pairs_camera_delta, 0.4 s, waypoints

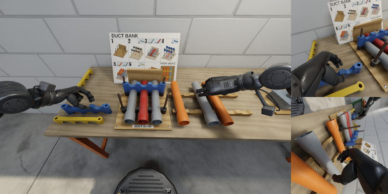R 307 -20 483, 11 10 99, -99 7 10, 49, tips 15 15 125, 24 79 126, 6 79 125, -10 40 66, -21 39 60. L -270 31 464, 45 58 68, 1 76 -65, 30, tips 15 -24 124, 24 -69 125, 6 -69 125, -10 -40 66, -21 -39 60. Base. Head 1 39. Camera 448, 0 -66 -76

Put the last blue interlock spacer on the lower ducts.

R: position x=+0 y=+0 z=+0 rotation rx=+0.0 ry=-0.1 rz=+0.1 grip=-1 thumb thumb_x=+0 thumb_y=+0 thumb_z=+0 index index_x=+0 index_y=+0 index_z=+0 middle middle_x=+0 middle_y=+0 middle_z=+0 ring ring_x=+0 ring_y=+0 ring_z=+0 little little_x=+0 little_y=+0 little_z=+0 | L: position x=+0 y=+16 z=+17 grip=+1 thumb thumb_x=+0 thumb_y=+0 thumb_z=+0 index index_x=+0 index_y=+0 index_z=+0 middle middle_x=+0 middle_y=-1 middle_z=+0 ring ring_x=+0 ring_y=+0 ring_z=+0 little little_x=+0 little_y=+0 little_z=+0 | base forward=+0 left=+0 turn_left=+0.0 | head pan=-0.1 tilt=-0.1
